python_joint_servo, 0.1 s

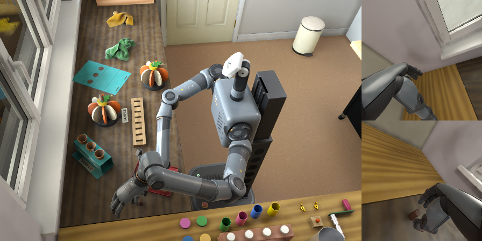R joints 87 1 -90 64 59 -46 58, 565 283 66, -2 3 -100, 77 64 0, 39, tips 17 19 123, 26 75 125, 6 75 124, -13 40 67. L joints 77 87 -40 70 -106 90 -156, 603 452 425, 0 0 -100, -91 -42 0, 96, tips 17 13 122, 29 -106 123, 6 -107 125, -18 -107 121. Torso joints 612. Base. Camera 519 968 1541, -12 -61 -78, -99 16 3
right.servo_j([1.521, 0.019, -1.566, 1.124, 1.030, -0.809, 1.006])
right.gripper.move(0.039)
right.move_thumb(0.017, 0.019, 0.123)
right.move_index(0.026, 0.075, 0.125)
right.move_middle(0.006, 0.075, 0.124)
right.move_ring(-0.013, 0.040, 0.067)
left.servo_j([1.342, 1.518, -0.697, 1.226, -1.847, 1.572, -2.729])
left.gripper.move(0.096)
left.move_thumb(0.017, 0.013, 0.122)
left.move_index(0.029, -0.106, 0.123)
left.move_middle(0.006, -0.107, 0.125)
left.move_ring(-0.018, -0.107, 0.121)
torso.move(0.612)
base.move(0.000, 0.000, 0.000)

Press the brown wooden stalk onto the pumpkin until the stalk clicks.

right.servo_j([1.497, 0.011, -1.578, 1.103, 1.014, -0.790, 1.002])
right.move_middle(0.006, 0.074, 0.124)
